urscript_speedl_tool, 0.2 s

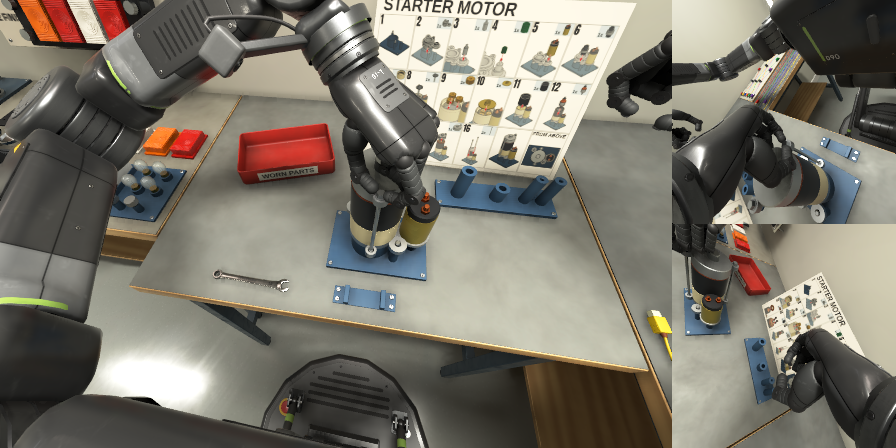R 344 205 264, 0 100 0, -63 0 78, 8, tips 17 30 106, 18 64 108, 6 43 74, -10 41 66, -21 39 60. L 50 250 199, 9 99 -8, -71 12 70, 1, tips 21 -35 106, 18 -57 108, 7 -44 63, -10 -41 57, -22 -42 52. Base. Camera 1266, -2 84 54, 100 3 0

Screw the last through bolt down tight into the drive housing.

speedl(in_tool([0.003, 0.000, -0.001, 0.00, 0.00, 0.00]), a=5) # right
rq_move(232) # right
set_thumb([0.000, 0.000, 0.000]) # right
set_index([0.000, 0.000, 0.000]) # right
set_middle([0.000, 0.000, 0.000]) # right
set_ring([0.000, 0.000, 0.000]) # right
set_little([0.000, 0.000, 0.000]) # right
speedl(in_tool([0.000, 0.000, 0.000, 0.00, 0.00, 0.00]), a=5) # left
rq_move(255) # left
set_thumb([-0.001, 0.012, 0.011]) # left
set_index([-0.005, -0.019, 0.013]) # left
set_middle([0.000, 0.000, 0.000]) # left
set_ring([0.002, -0.008, -0.004]) # left
set_little([0.000, 0.000, 0.000]) # left
set_base([0.000, 0.000, 0.00])
